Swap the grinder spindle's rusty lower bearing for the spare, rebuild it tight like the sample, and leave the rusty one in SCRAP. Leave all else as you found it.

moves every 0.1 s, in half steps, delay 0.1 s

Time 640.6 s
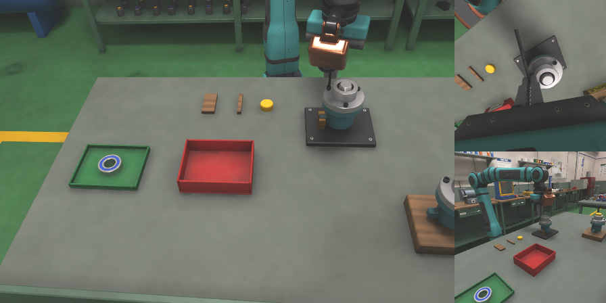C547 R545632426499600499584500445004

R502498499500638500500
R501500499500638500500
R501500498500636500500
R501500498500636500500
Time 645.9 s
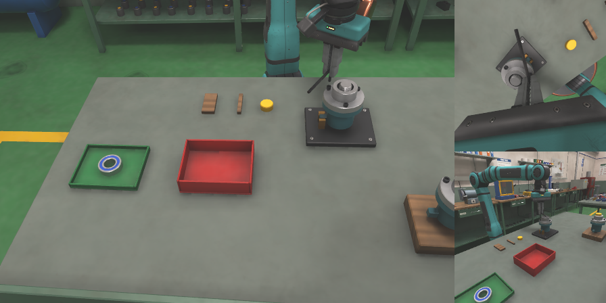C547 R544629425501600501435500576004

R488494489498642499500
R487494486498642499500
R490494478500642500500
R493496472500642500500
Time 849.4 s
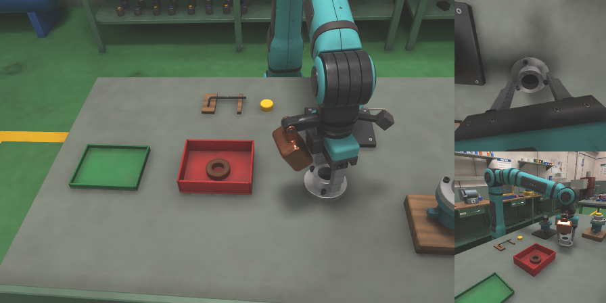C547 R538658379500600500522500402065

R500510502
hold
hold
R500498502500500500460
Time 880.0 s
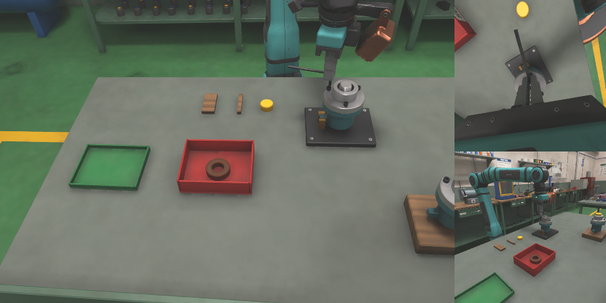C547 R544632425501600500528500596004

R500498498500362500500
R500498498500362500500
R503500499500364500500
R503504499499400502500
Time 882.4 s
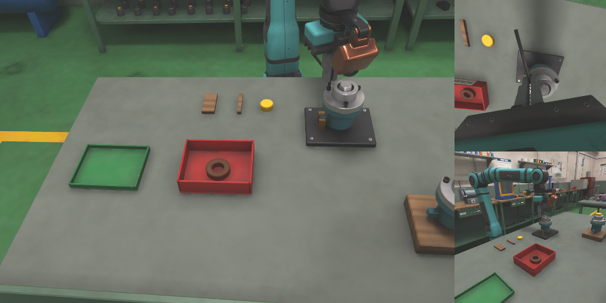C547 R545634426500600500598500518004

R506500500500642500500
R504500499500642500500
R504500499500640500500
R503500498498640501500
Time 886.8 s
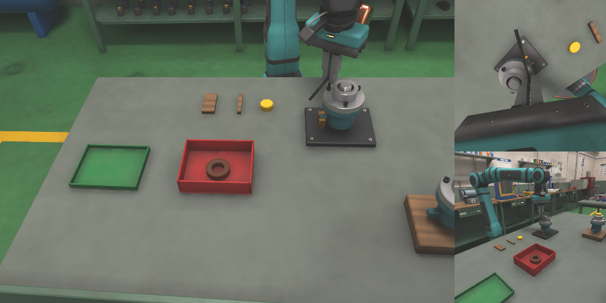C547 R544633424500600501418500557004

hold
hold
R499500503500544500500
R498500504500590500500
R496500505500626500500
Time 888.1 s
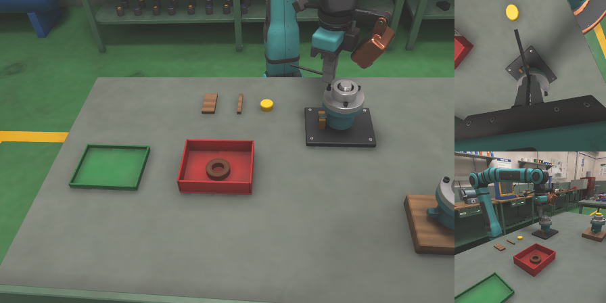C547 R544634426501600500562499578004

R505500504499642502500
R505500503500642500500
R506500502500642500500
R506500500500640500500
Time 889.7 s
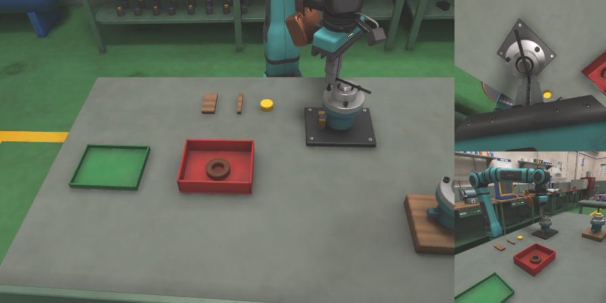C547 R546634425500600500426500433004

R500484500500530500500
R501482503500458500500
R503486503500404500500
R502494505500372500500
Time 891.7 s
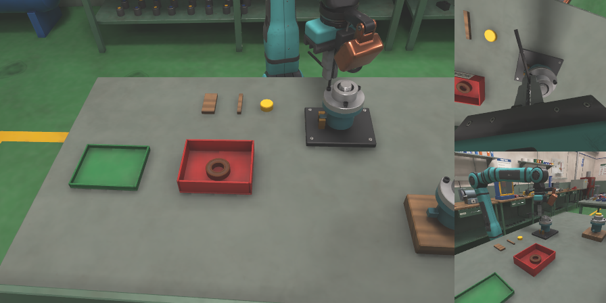C547 R544632426500600499583500555004

R498500499500362500500
R499498498500362500500
R499498498500364500500
R499498498500364500500
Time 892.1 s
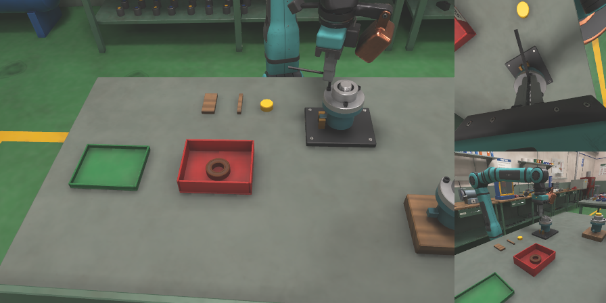C547 R544633425501600500528500596004

R502498498500362500500
R502498496500360500500
R503500497502364501500
R503504499502400501500
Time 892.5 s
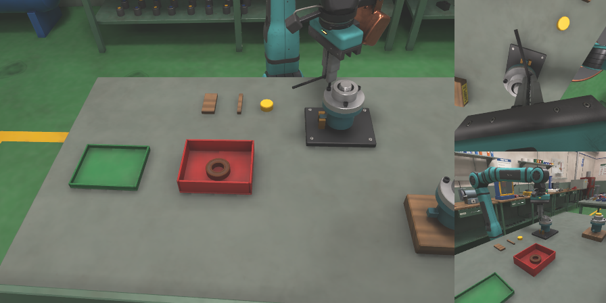C547 R544633425501600500441500581004

R501508501501444501500
R500508503
hold
hold
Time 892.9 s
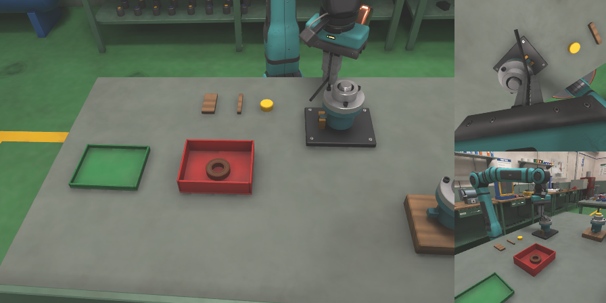C547 R544634424500600501417499556004

hold
R499500503498546501500
R498500504498594501500
R496500505498630501500
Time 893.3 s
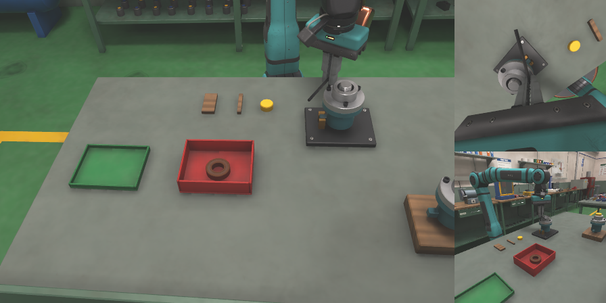C547 R544634424500600501425499566004

R497500506499640499500
R499500506498640499500
R500500506500638500500
R501500506500636500500
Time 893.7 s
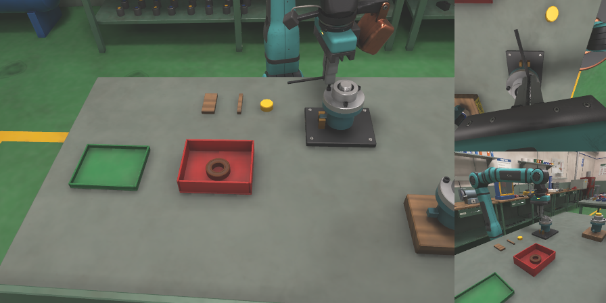C547 R544634425501600500496500600004

R502500506500636500500
R502500506500636500500
R503500505500638500500
R504500505500638500500
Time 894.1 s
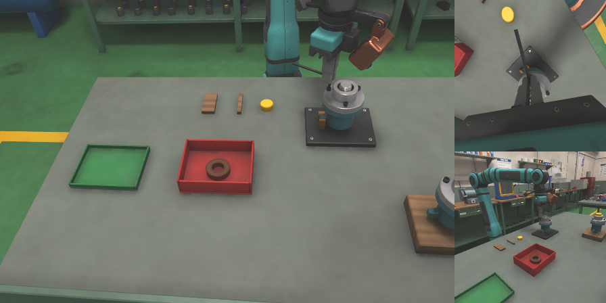C547 R544634426501600500568499573004

R505500504499636502500
R505500503499636502500
R506500502499636502500
R504500500500636500500
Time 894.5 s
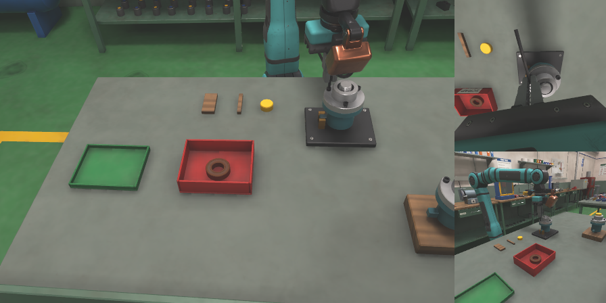C547 R545634426500600500600500502004

R504500502500636500500
R504500499500636500500
R504500498500638500500
R503500497500638500500
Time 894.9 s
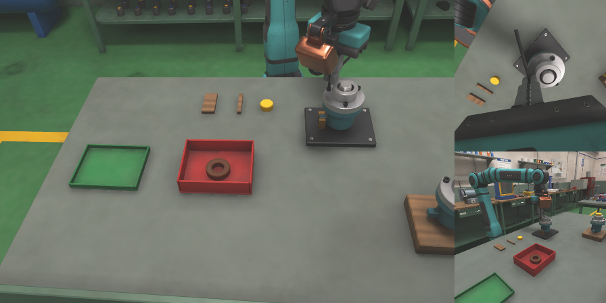C547 R545634426500600500571500430004

R503500497499636502500
R501500498499628502500
R501500498500600500500
R500500500500574500500
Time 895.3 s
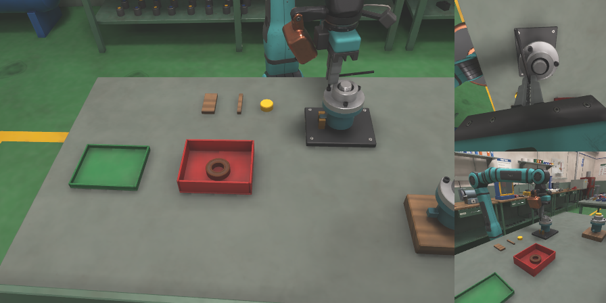C547 R546634425499600500501500400004

R500500500500554500500
R500500500500546500500
R500500500500544500500
R500500500500544500500
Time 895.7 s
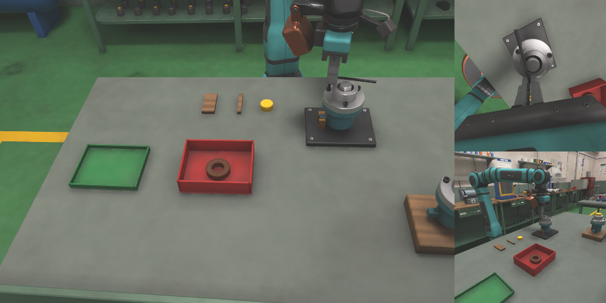C547 R546634425499600501468500405004

R500500500500544500500
R500500500500544500500
R500500500500544500500
R500500500500546500500
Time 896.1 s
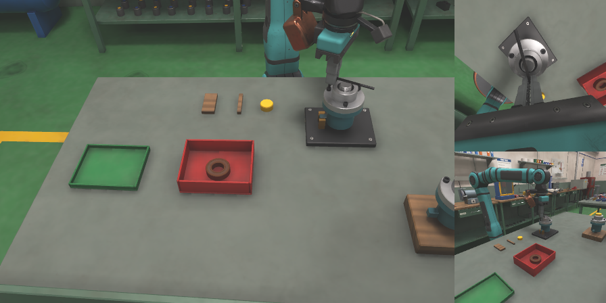C547 R546634425499600501445500416004

R498500501500546500500
R498500501500542500500
R499500501500534500500
R499500501500524500500
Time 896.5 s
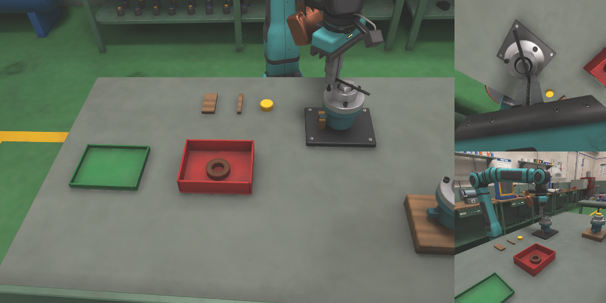C547 R546634425500600501425500434004

R499500502500520500500
R499500502500516500500
R499500502500516500500
R500500500500516500500
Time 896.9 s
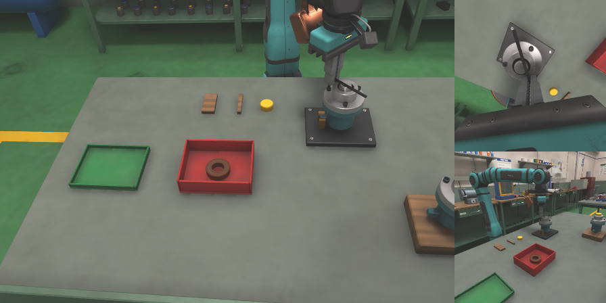C547 R545634424500600500419500442004

R500500500500516500500
R500500500500516500500
R501498503500498500500
hold
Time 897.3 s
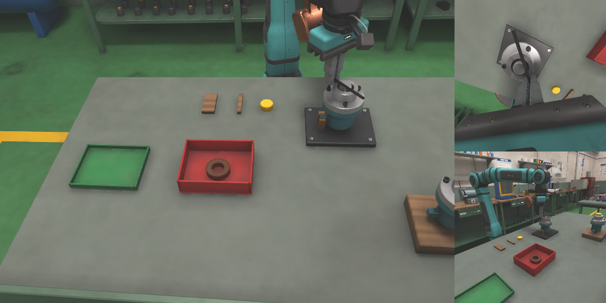C547 R545634424500600500415500448004

hold
hold
hold
R500484500500498500500
R500472500500488500500
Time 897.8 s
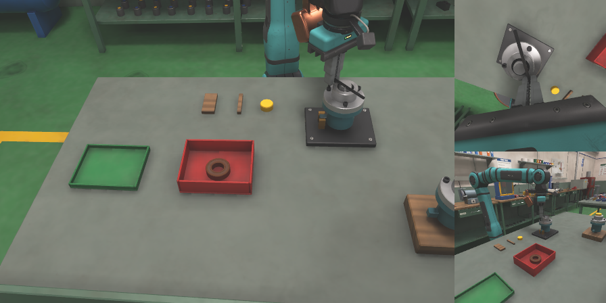C547 R545634424499600500417500445004

R502468501500450500500
R502468504498408499500
R502482504498378499500
R500492503500366500500
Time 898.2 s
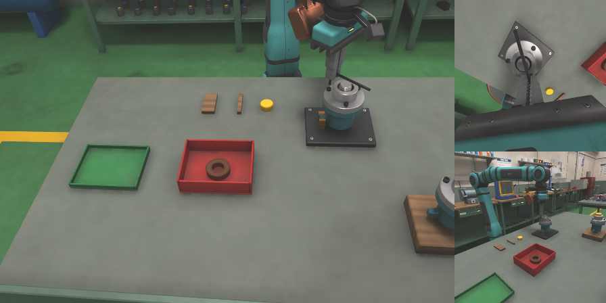C547 R546630424500600500432500426004

R497492502500362500500
R493492498500362500500
R489494492500364500500
R487494485498366500500
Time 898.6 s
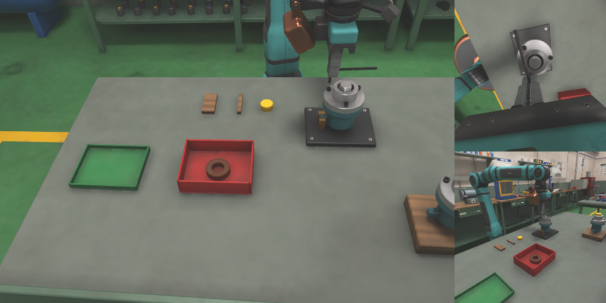C547 R545629424500600500505500400004

R487494478498366500500
R490492471498364499500
R495494466500362500500
R503494465500360500500
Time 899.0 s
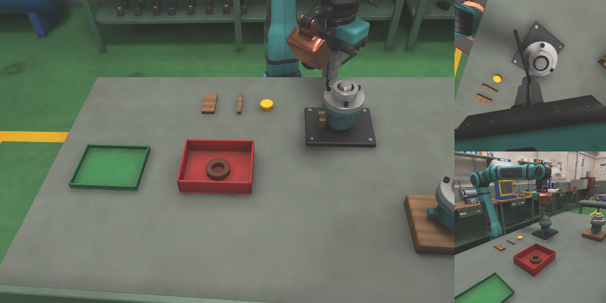C547 R543628421500600500574500433004

R510496466500360500500
R519496468498358501500
R525496473498356500500
R528498480500356500500
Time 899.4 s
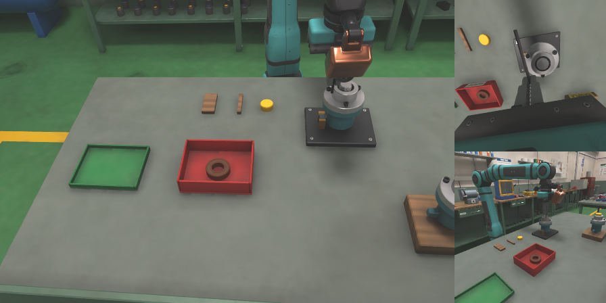C547 R544628415500600500600500509004

R528498486500354500500
R523498492501354498500
R517498496501356499500
R510498497500358500500
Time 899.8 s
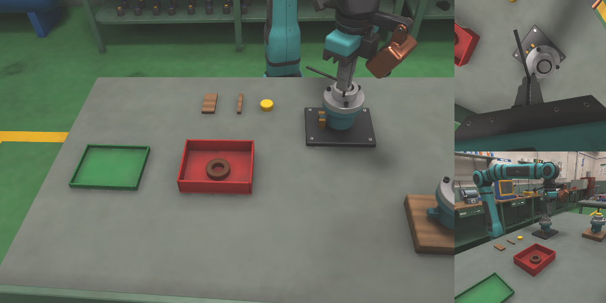C547 R549628411500600499559501581004

R507498497500360500500
R503500497500360500500
R502500498500360500500
R502500498500362500500
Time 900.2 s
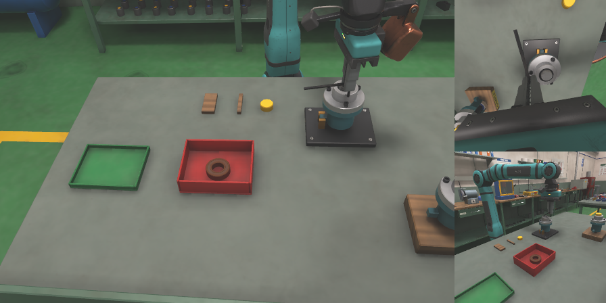C547 R551628411500600500480500598004

R503500499500368500500
R503500499502406501500
hold
hold
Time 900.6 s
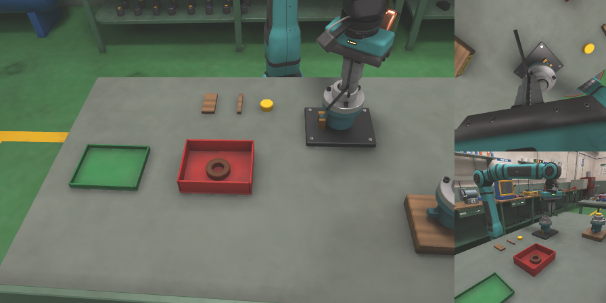C547 R551628410500600500417500555004

R499498503500496500500
hold
hold
hold
R498510504
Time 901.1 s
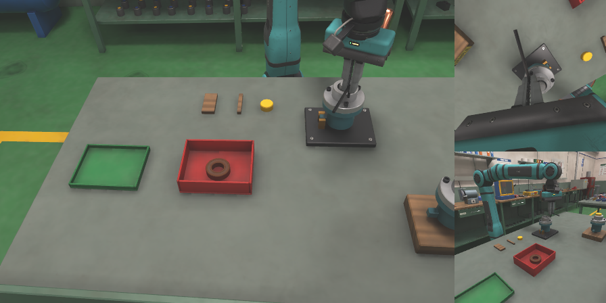C547 R551628410500600501415500552004

R496522505
R496526505
R498520504
hold
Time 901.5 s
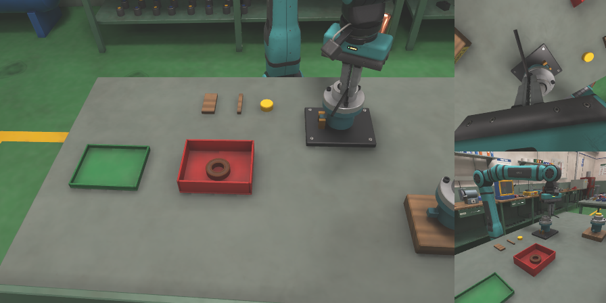C547 R551631410500600501415500552004

R500504500
hold
hold
hold
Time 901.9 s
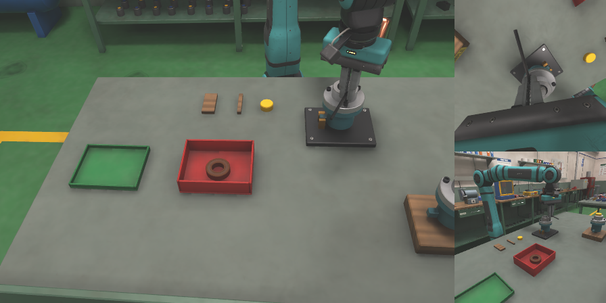C547 R551633410500600501415500552004

R499498503499546498500
R498498504499592498500
R497498507500626500500
R497498506500636500500
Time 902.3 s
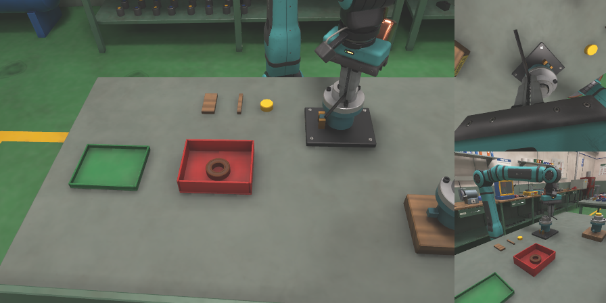C547 R550633410501600501428500569004

R498498506500640500500
R499498506500640500500
R500498508498640500500
R500498508498640500500
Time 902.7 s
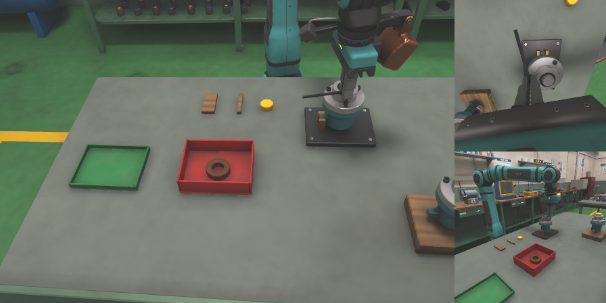C547 R550633411501600500510500599004

R502498508498642500500
R502498506500642500500
R503498505500642500500
R504498504500640500500
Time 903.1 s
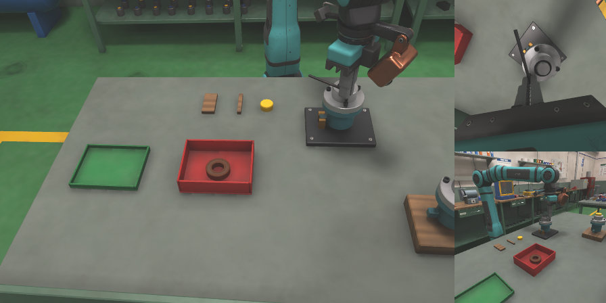C547 R550633412501600499573500568004

R505498503500640500500
R506498502500640500500
R506498501500642500500
R504498502500642500500
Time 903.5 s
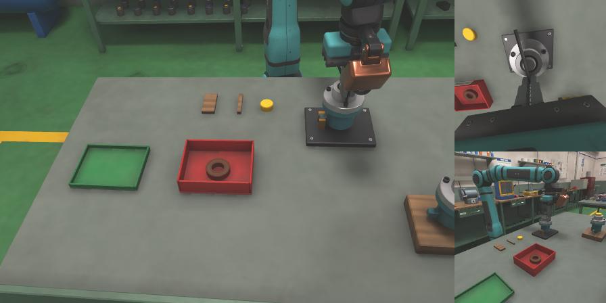C547 R551633412500600499600500492004

R504498501500642500500
R504498498500642500500
R503498497500640500500
R501498498500640500500
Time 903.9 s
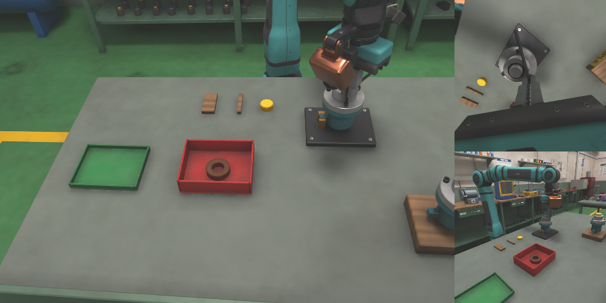C547 R552633412499600499561500421004

R501498498500640500500
R500498498500642500500
R498498498500642500500
R498498498500642500500
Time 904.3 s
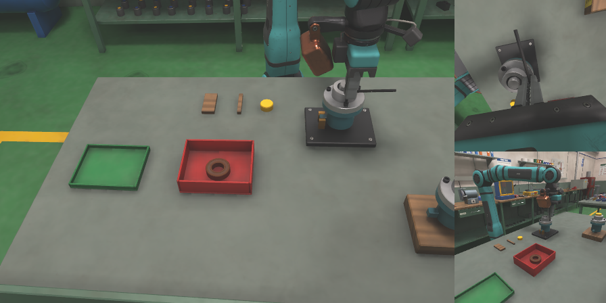C547 R552633411499600500484500401004

R497498499502642499500
R496496498502632499500
R497490500501586499500
R499482502500528500500
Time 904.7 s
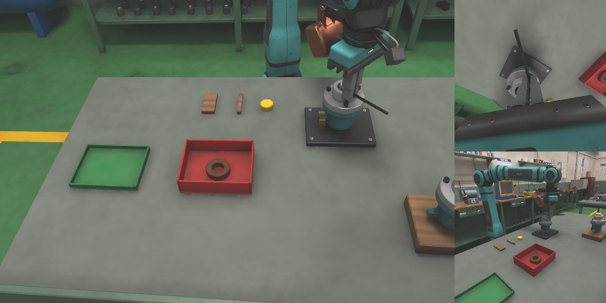C547 R552633410500600501413500451004

R501482503498458499500
R503488503498406499500
R502494505500374500500
R502498507500362500500
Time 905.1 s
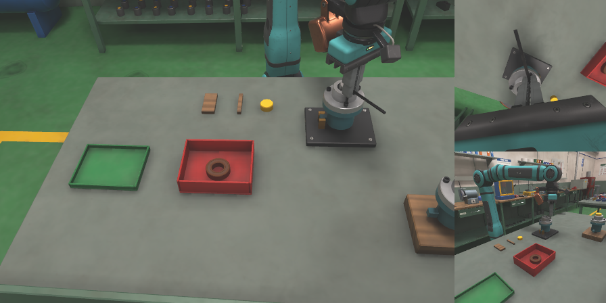C547 R552631410500600501427500432004

R501498507500360500500
R501498506498362501500
R500498506498362501500
R499500506498364500500
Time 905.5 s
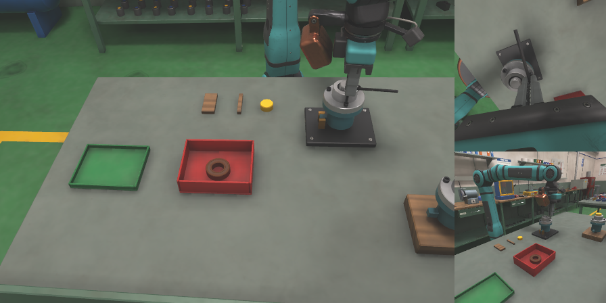C547 R552631411499600501489501401004

R497500506500364500500
R496500505500364500500
R497498505500362500500
R496498505500362500500
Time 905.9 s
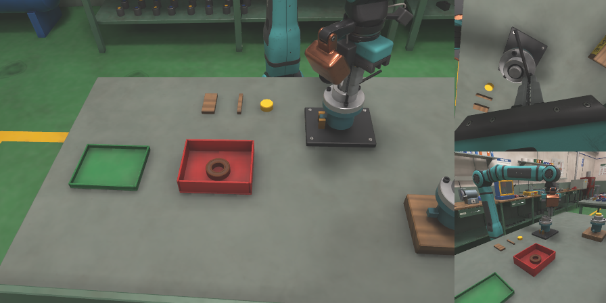C547 R552631412499600500564500423004

R495498504499362498500
R495498503499364498500
R495498504500364500500
R496498502500364500500
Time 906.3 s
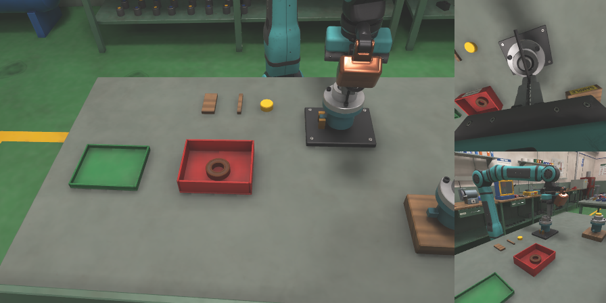C547 R551631412500600499600500493004

R496498501500362500500
R496498499500362500500
R497498498500362500500
R497498497500364500500
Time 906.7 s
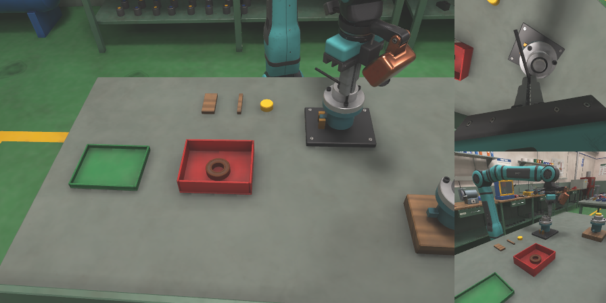C547 R551632412500600499574500567004

R498500497500364500500
R499500498500364500500
R500500498500362500500
R500498498502362500500
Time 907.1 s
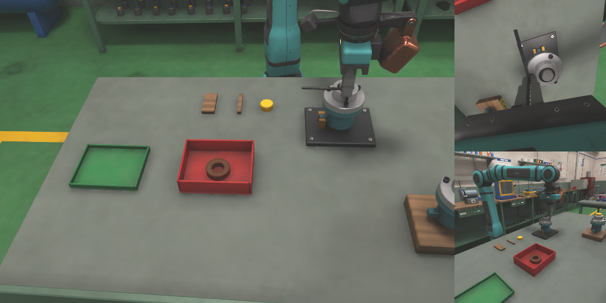C547 R550632411501600499504501600004

R500498498502360500500
R503500497500364500500
R503504499500400500500
R501508501500444500500
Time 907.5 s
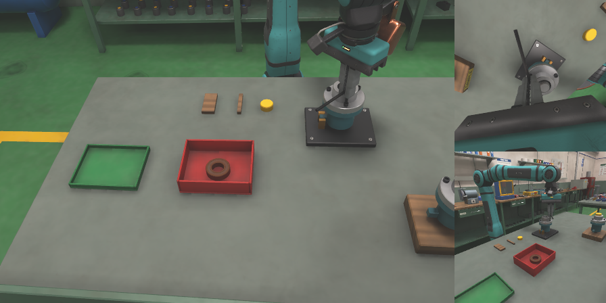C547 R551632410501600501424500565004

hold
hold
hold
R499498503498500501500
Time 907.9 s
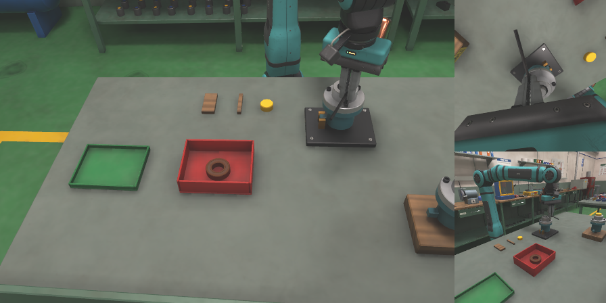C547 R551633410501600501415500553004

hold
hold
R499498503500544500500
R498498504500590500500
